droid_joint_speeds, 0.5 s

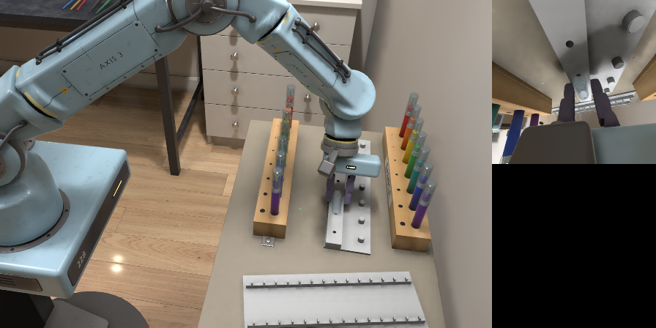R joints -24 55 -3 82 -38 63 -69, 619 152 34, -1 -37 -93, 100 -4 1, 23. Torso joints 506. Camera 546 -500 684, -11 74 -67, 99 15 1

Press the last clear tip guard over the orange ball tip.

[0.00, 0.00, 0.00, 0.00, 0.00, 0.00, 0.00, 0.99, 0.000]
